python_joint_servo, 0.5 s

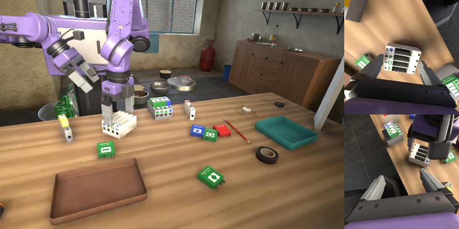R joints 105 39 86 122 87 60 -16, 395 47 134, 8 61 -79, 99 -13 0, 94. L joints 149 -10 9 99 23 -59 73, 502 138 59, -4 -2 -100, -76 65 1, 94. Torso joints 623. Camera 1096 146 382, -85 25 -47, 24 97 7
right.servo_j([1.829, 0.686, 1.509, 2.133, 1.511, 1.043, -0.278])
right.gripper.move(0.094)
left.servo_j([2.594, -0.178, 0.156, 1.724, 0.407, -1.033, 1.276])
left.gripper.move(0.094)
torso.move(0.623)

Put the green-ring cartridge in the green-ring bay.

right.servo_j([1.829, 0.685, 1.509, 2.133, 1.511, 1.043, -0.277])
left.servo_j([2.543, -0.035, -0.010, 1.631, 0.363, -1.089, 1.196])
